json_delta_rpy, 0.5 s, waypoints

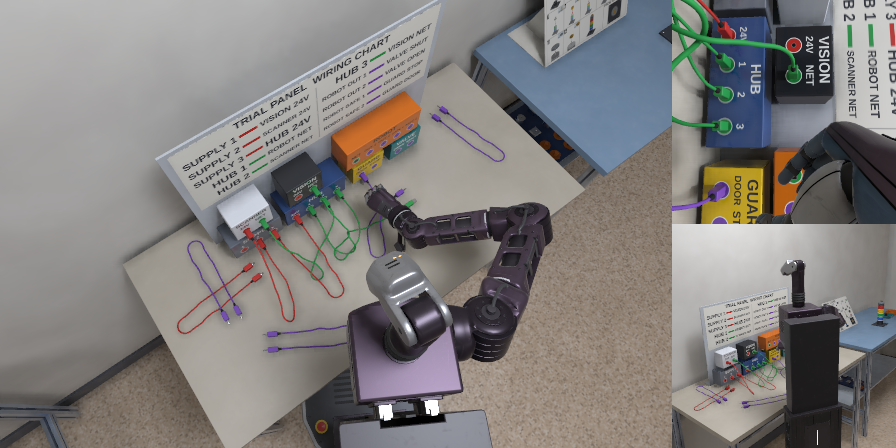R 514 -51 138, 75 -13 -65, 38 89 26, 17, tips 13 19 104, 12 60 105, 5 36 62, -8 34 55, -18 33 50. Base. Camera -53 111 1322, 38 -3 -92, -9 -100 -1

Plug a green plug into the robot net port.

{"arm": {"position": {"x": 11.0, "y": -41.9, "z": -46.5}, "rotation": {"roll": -5.3, "pitch": 5.0, "yaw": -20.2}, "thumb": {"thumb_x": 0.5, "thumb_y": -0.2, "thumb_z": 0.0}, "index": {"index_x": -0.1, "index_y": -0.4, "index_z": 0.0}, "middle": {"middle_x": -0.1, "middle_y": 0.2, "middle_z": 0.4}, "ring": {"ring_x": -0.1, "ring_y": 0.0, "ring_z": 0.0}, "little": {"little_x": 0.5, "little_y": 0.0, "little_z": -0.6}}}
